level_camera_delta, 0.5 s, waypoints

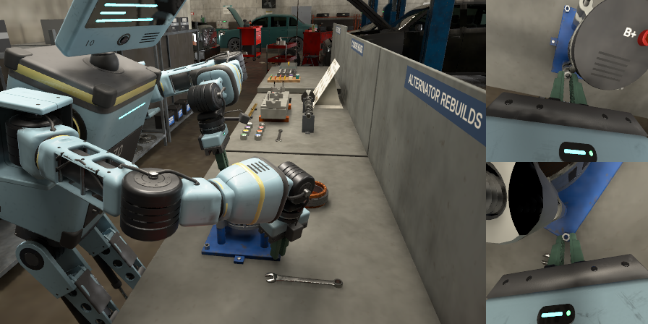R 74 531 712, -12 98 17, 81 0 58, 12. L -57 392 886, 21 98 -2, -13 1 -99, 12. Base. Camera 1397, -1 38 92, 100 2 0

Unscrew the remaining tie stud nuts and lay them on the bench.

R500501500500500500488 L499497498500476499488
